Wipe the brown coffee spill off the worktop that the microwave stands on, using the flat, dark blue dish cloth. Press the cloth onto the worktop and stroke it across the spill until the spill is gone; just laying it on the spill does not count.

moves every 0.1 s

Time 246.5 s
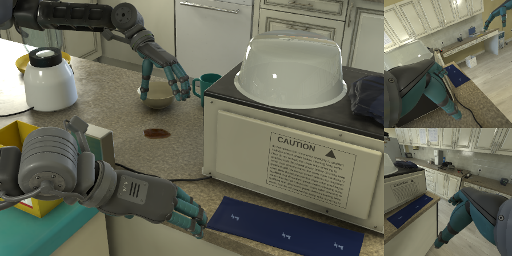C530 R489631403519588544597489478096t515488623i521606624m504606625r487607622e368612381 L482641532506593465418525552096t515512623i521394624m504394625r487393622e373598580

hold
Le501496505
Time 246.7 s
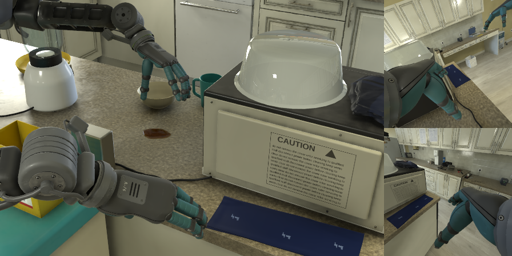C530 R489630402519588544597489478096t515488623i521606624m504606625r487607622e368612381 L482641532506593465418525552096t515512623i521394624m504394625r487393622e373598580

Le503490514
Le505485519
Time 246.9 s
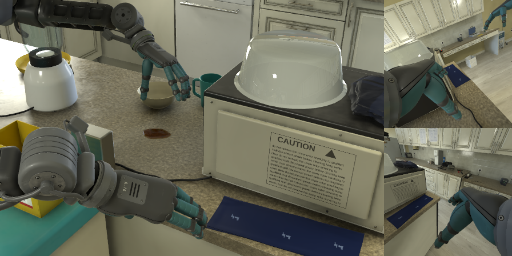C530 R489631403519588544597489478096t515488623i521606624m504606625r487607622e368612381 L482642532506594465418525552096t515512623i521394624m504394625r487393622e373596582

L500500498t500494501i500506501m500507500r500507500e505488515
L501498489499496500500t500489501i500512501m500512500r500512500e500501498
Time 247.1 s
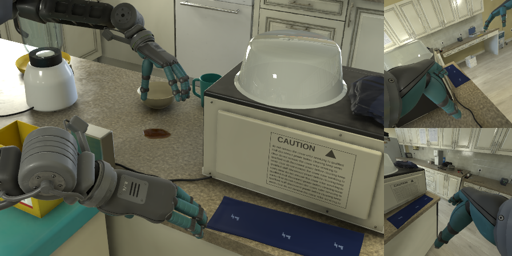C530 R489630403519588544597489478096t515488623i521606624m504606625r487607622e368612381 L482641531506594465418525552095t515508624i521399625m504398625r487397622e375593586

L503497478498493500500t500487501i500514501m500512500r500512500
L505495468498490500500t500497500i500501500m500499500r500506500e497519479
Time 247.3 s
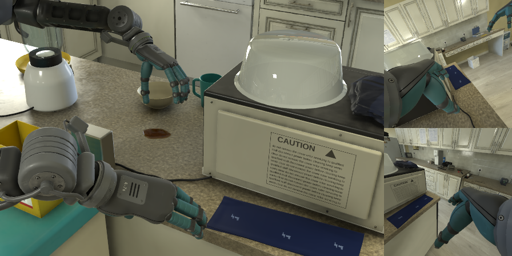C530 R489631402519588544597490478096t515488623i521606624m504606625r487607622e368612381 L482641526508593464415525546078t515500624i521408626m504406625r488405622e374596583

L507495462498487500500t500486501i500506501m500503500r500505500e499521476
L509496456497485500500t500497500i500503500m500505500e502526470
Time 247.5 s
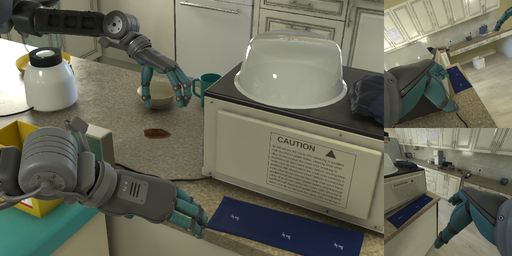C530 R489631403519588544597489478096t515488623i521606624m504606625r487607622e368612381 L484640517512592463411526537073t515495625i521408626m504405625r488408622e374600578

L513498453496484500500t500486500i500508500m500506500e506530463
L518501455496483500500t501472496i500515499m500509499e509531458
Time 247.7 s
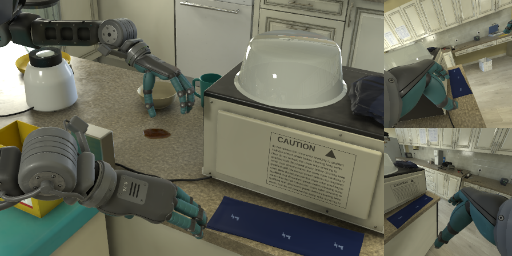C530 R489630403519588544597489478096t515488623i521606624m504606625r487607622e368612381 L487640507516591462407527525063t515489625i521413626m504409625r488409622e375607571

L521506460496482500500t500496500i500501500m500503500e511528456
L523511467496482501500t500513500i500494500m500499500e511524456
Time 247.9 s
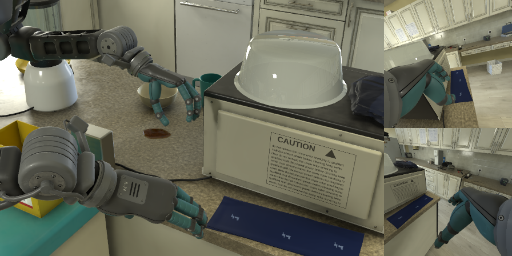C530 R489630402519588544597489478096t515488623i521606624m504606625r487607622e368612381 L491641500519590462405527515045t516476624i521419626m504413625r488409622e377613561

L524515474496482501500e511520456
L526518481497482500500i500496499e512517460
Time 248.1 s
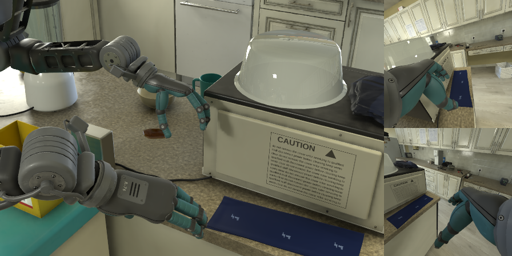C530 R489631402519588544597489478096t515488623i521606624m504606625r487607622e368612381 L497645493525589462403526499069t515494625i521411626m504410625r488409622e380617552

L528521485497482500500e514514463
L529522488496482500500e516512465
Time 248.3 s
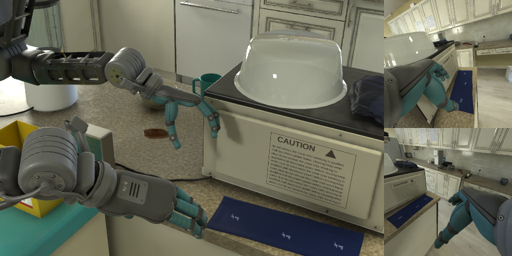C530 R489630403519588544597489478096t515488623i521606624m504606625r487607622e368612381 L503649490529588463404526486071t515496625i521410625m504410625r488409622e383620544

L529522489496482500500e517510466
L528523490497482500500e519509468
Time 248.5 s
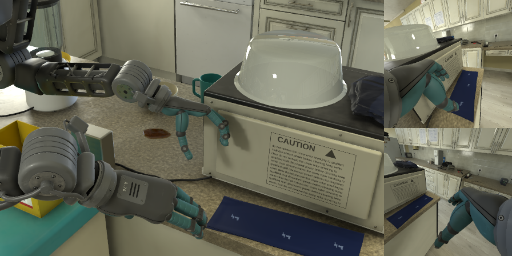C530 R489631402519588544597489478096t515488623i521606624m504606625r487607622e368612381 L508653488533588465406525476071t515496625i521410625m504410625r488409622e386622537

L529523489496483500500e523507470
L532526487496483500500e531507474
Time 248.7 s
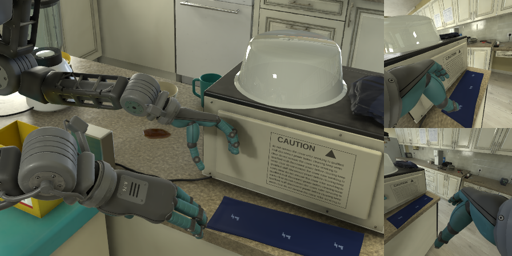C530 R489630403519588544597489478096t515488623i521606624m504606625r487607622e368612381 L516659485538586467411524461071t515496625i521410625m504410625r488409622e391624531

L534528485496482500500e539508479
L535529483496482501500e545507484
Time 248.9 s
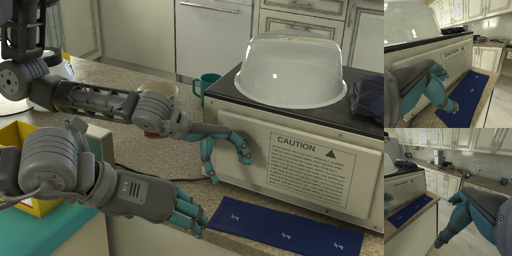C530 R489631403519588544597489478096t515488623i521606624m504606625r487607622e368612381 L523666482542586470417522449071t515496625i521410625m504410625r488409622e399626526

L534529483496482501500e550504487
L533530484496482500500e554501490
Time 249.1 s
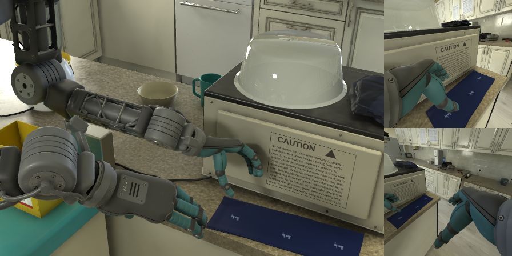C530 R489630403519588544597489478096t515488623i521606624m504606625r487607622e368612381 L531672478545585473424520438071t515496625i521410625m504410625r488409622e410627523

L530532485496483500500e555497491
L526530488497485500500e552494490
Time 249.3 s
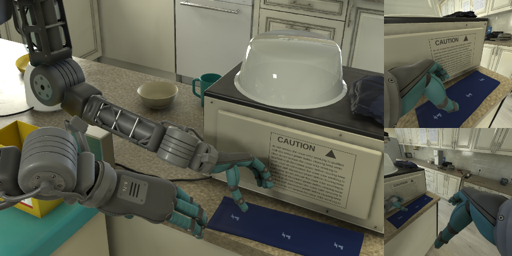C530 R489630403519588544597489478096t515488623i521606624m504606625r487607622e368612381 L537679476548584476432519429071t515496625i521410625m504410625r488409622e421626521

L522526491497487501500e546491489
L516522493497490501500e537491490
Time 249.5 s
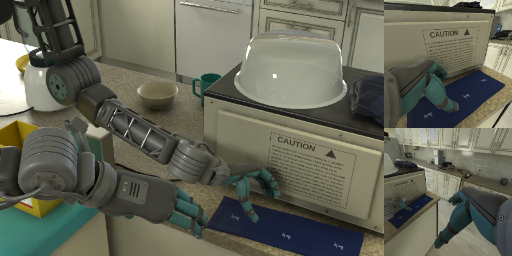C530 R489631402519588544597489478096t515488623i521606624m504606625r487607622e368612381 L542684474550584479439517423071t515496625i521410625m504410625r488409622e431624519

L512516496498492500500e528491492
L506509498e515495495
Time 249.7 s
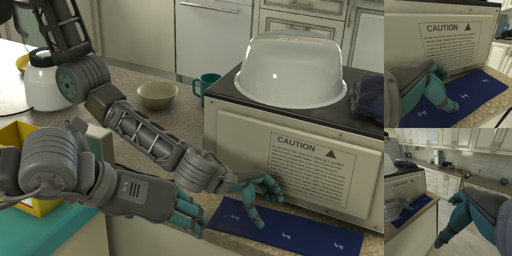C530 R489631403519588544597489478096t515488623i521606624m504606625r487607622e368612381 L544686473551584481443517419071t515496625i521410625m504410625r488409622e437622517

Le505498499
hold
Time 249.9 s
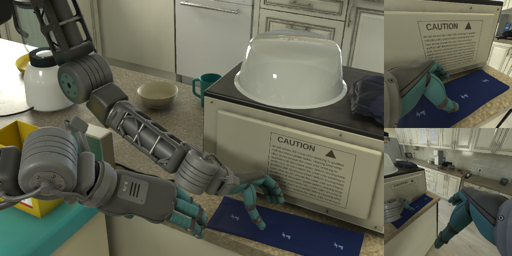C530 R489630403519588544597489478096t515488623i521606624m504606625r487607622e368612381 L544687473551584481443516419071t515496625i521410625m504410625r488409622e439622517

hold
hold
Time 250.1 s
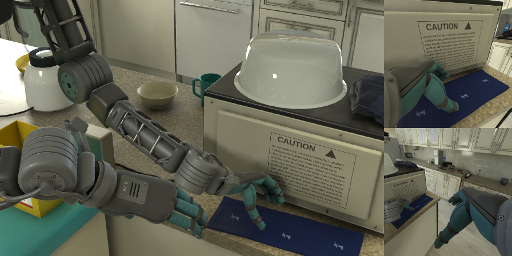C530 R489630403519588544597489478096t515488623i521606624m504606625r487607622e368612381 L544687473551584481443516419071t515496625i521410625m504410625r488409622e439622517

L500502500500500501500
L500505500e505499502
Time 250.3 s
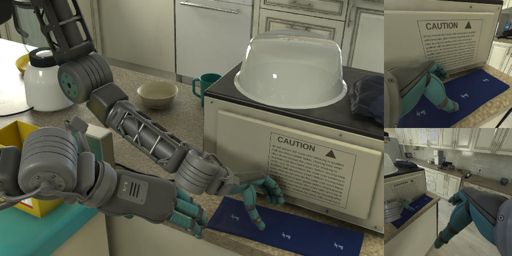C530 R489631403519588544597489478096t515488623i521606624m504606625r487607622e368612381 L544688473550584481443516419071t515496625i521410625m504410625r488409622e439622517

L500505499e507499504
L500505500e507499504
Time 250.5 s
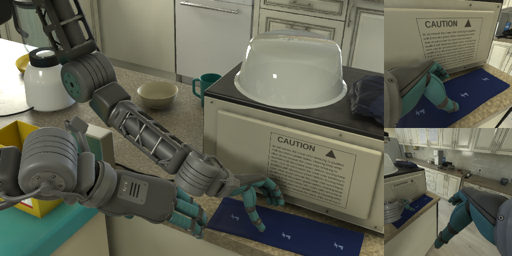C530 R489631403519588544597489478096t515488623i521606624m504606625r487607622e368612381 L544688473550584481443516419071t515496625i521410625m504410625r488409622e440622517

L500506500
L500506501
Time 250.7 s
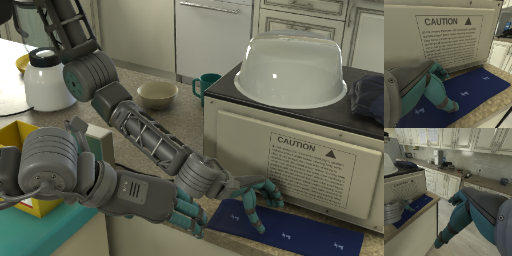C530 R489630403519588544597489478096t515488623i521606624m504606625r487607622e368612381 L544690473550584481443516419071t515496625i521410625m504410625r488409622e442621518

L500505500
L500505500
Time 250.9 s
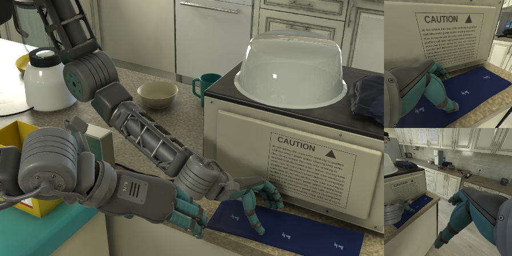C530 R489630403519588544597489478096t515488623i521606624m504606625r487607622e368612381 L544691473550584481443516419071t515496625i521410625m504410625r488409622e442621518

L500505499
L500506500
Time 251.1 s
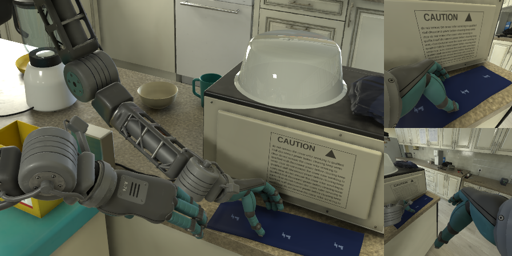C530 R489630403519588544597489478096t515488623i521606624m504606625r487607622e368612381 L544692473550584481443516419071t515496625i521410625m504410625r488409622e442621517

L500506500
L500506500
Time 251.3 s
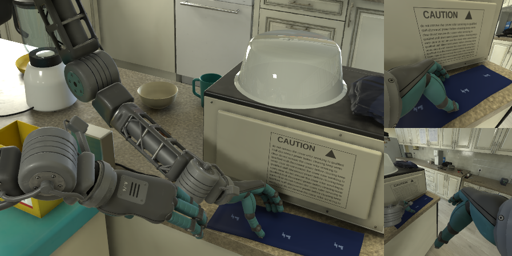C530 R489630403519588544597489478096t515488623i521606624m504606625r487607622e368612381 L544693473550584481443516419071t515496625i521410625m504410625r488409622e443621517

L500506500
L500500500
